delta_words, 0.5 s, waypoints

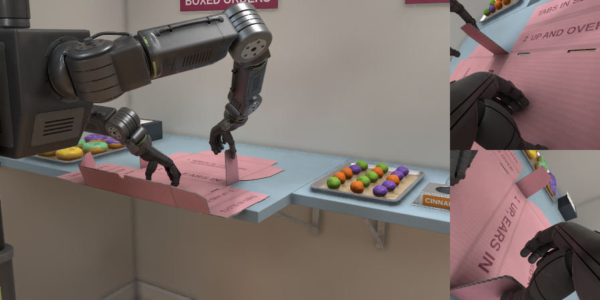R -1 323 1405, 15 96 24, -73 -5 68, 49, tips 14 9 105, 18 71 105, 3 71 105, -10 71 102, -23 73 92. L -170 397 1310, -1 100 1, -93 -1 -37, 53, tips 12 -7 105, 17 -72 105, 3 -74 105, -10 -76 102, -23 -78 91. Base. Camera 1262, 0 22 98, 100 0 0

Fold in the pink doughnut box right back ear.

R left 48 down 37 away 39 tipnear 5 cw 2 tipleft 1 open 1t499500500i500500500m500500500r500500500 L left 2 down 10 away 1 tipnear 2 tipleft 3 open 8t500504500i501495501m500498500r500500500l500500500 B500500500
